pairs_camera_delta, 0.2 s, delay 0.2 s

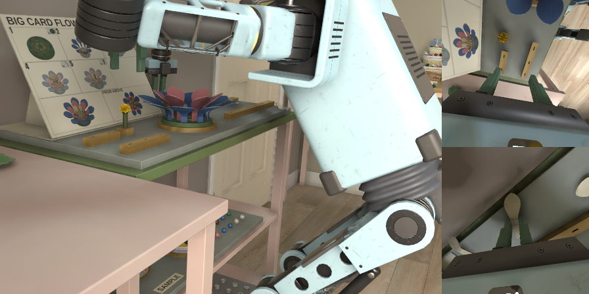R -218 -185 1649, -12 94 33, 80 -11 59, 16. L -202 -178 1032, -5 97 25, 89 15 -43, 59. Base. Camera 1085, 5 -97 -25

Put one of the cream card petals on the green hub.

R: position x=+16 y=-15 z=-12 rotation rx=-0.1 ry=+0.0 rz=+0.0 grip=-3 | base forward=+0 left=+0 turn_left=+0.0
